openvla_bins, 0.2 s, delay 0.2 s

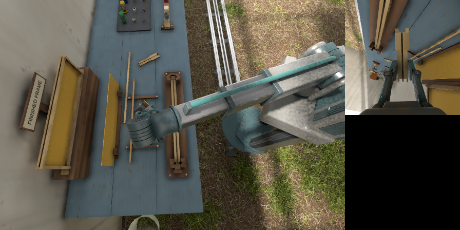R -98 -19 668, -5 -28 96, -80 59 12, 25. Base. Camera 792, -2 -32 -95

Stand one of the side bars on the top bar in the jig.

144 95 134 150 115 153 0 128 128 128
